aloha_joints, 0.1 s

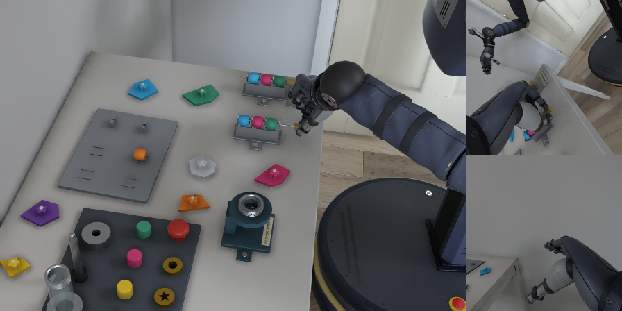R joints 19 50 -3 129 -134 55 -117, 543 -224 169, 47 63 -62, 88 -26 40, 96, tips 15 -12 123, 21 106 124, 4 106 125, -13 107 122, -28 104 102. L joints 42 80 -43 126 109 -60 -71, 402 238 40, 35 -7 -94, 19 98 -1, 2, tips 15 -33 124, 16 -56 126, 7 -43 69, -10 -40 61, -20 -38 54. Torso joints 607. Camera 559 1165 866, -2 -71 -70, -100 -1 5
[0.741, 1.397, -0.746, 2.206, 1.905, -1.048, -1.238, 0.02, 0.015, -0.033, 0.124, 0.016, -0.056, 0.126, 0.007, -0.043, 0.069, -0.010, -0.040, 0.061, -0.020, -0.038, 0.054, 0.336, 0.876, -0.050, 2.258, -2.331, 0.964, -2.037, 1.00, 0.015, -0.012, 0.123, 0.021, 0.106, 0.124, 0.004, 0.106, 0.125, -0.013, 0.107, 0.122, -0.028, 0.104, 0.102, 0.607]

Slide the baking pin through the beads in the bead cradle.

[0.812, 1.351, -0.801, 2.164, 1.888, -1.071, -1.230, 0.00, 0.017, -0.052, 0.118, 0.019, -0.038, 0.119, 0.006, -0.043, 0.069, -0.010, -0.040, 0.061, -0.020, -0.038, 0.055, 0.337, 0.877, -0.050, 2.258, -2.330, 0.964, -2.037, 1.00, 0.015, -0.012, 0.123, 0.021, 0.106, 0.124, 0.004, 0.106, 0.125, -0.013, 0.107, 0.122, -0.028, 0.104, 0.102, 0.607]
